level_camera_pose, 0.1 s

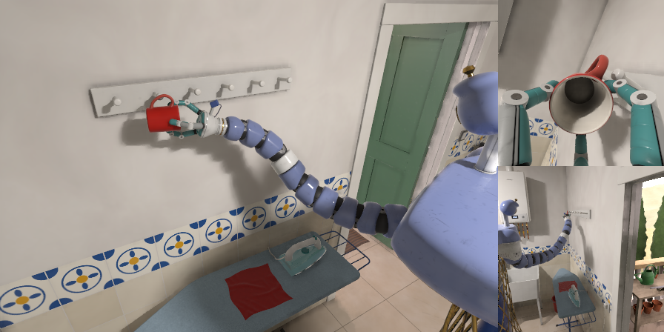R -245 301 860, -89 -29 -34, -39 11 92, 72, tips 0 -44 146, 38 22 146, -37 22 146. Camera 2049, 0 48 88, 100 0 0
R439575465411471466461511592072t500500500i500500500m500500500

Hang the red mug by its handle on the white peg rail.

R436573468409473468464512593057t500535488i461471479m539474479
